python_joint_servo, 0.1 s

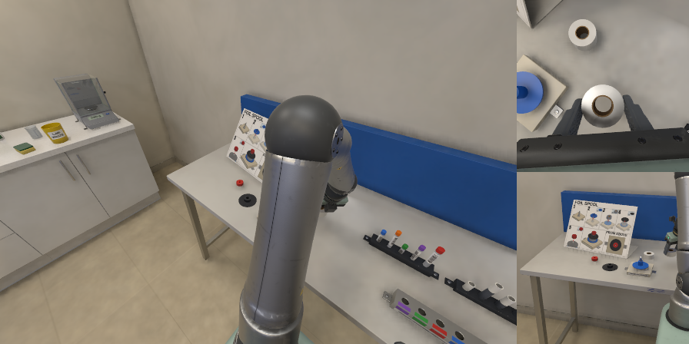R joints 60 18 -26 123 45 30 107, 145 -467 93, 25 -29 -92, -75 -67 0, 57. Torso joints 492. Base. Camera -11 84 667, 51 -60 -61, -76 -65 0
arm.servo_j([1.046, 0.309, -0.460, 2.148, 0.791, 0.518, 1.859])
arm.gripper.move(0.057)
torso.move(0.492)
base.move(0.000, 0.000, 0.000)

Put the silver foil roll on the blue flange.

arm.servo_j([0.928, 0.231, -0.498, 2.153, 0.665, 0.551, 2.002])
arm.gripper.move(0.047)
